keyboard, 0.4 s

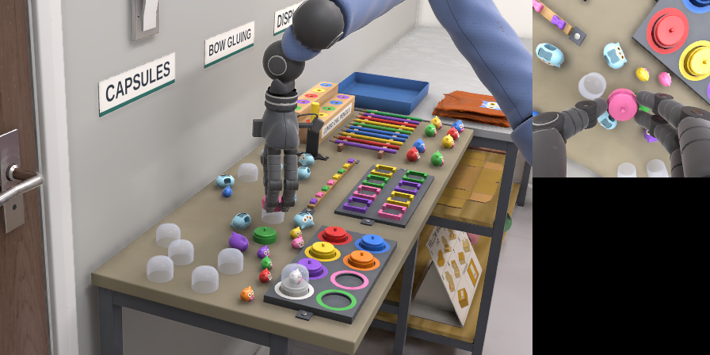R 44 596 1386, -2 100 1, 20 1 -98, 37, tips 0 -30 176, 15 29 178, -15 30 178. Base. Camera 1452, 2 37 93, 100 -5 0

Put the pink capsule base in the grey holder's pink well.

> d49 f2 s77 x15
